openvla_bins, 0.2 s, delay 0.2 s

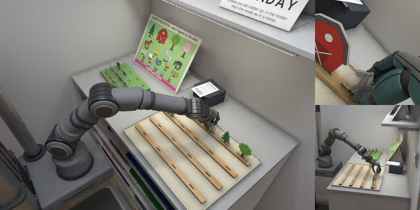R 225 86 967, 9 69 72, 81 -47 36, 15, tips 13 26 105, 17 53 106, 3 53 105. Base. Camera 769, -1 -73 -68

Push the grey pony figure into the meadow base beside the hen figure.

128 128 128 128 128 128 8 128 130 128 128 126 128 128 126 128 128 128 128
